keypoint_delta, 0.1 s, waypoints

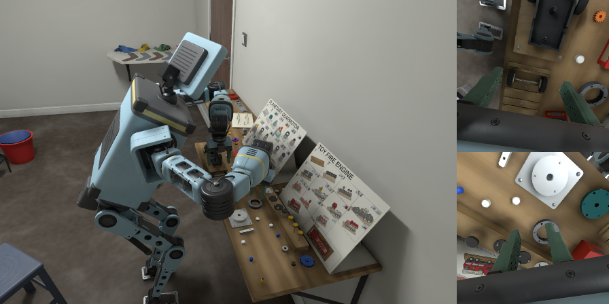R 140 769 963, 0 100 1, -90 -1 44, 36. L -18 793 1233, 0 100 1, 96 0 27, 84. Base. Camera 871, 2 51 86, 100 -4 0

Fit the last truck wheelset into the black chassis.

R514499472499500496502500502 L504508474501500500502500499 B500501500
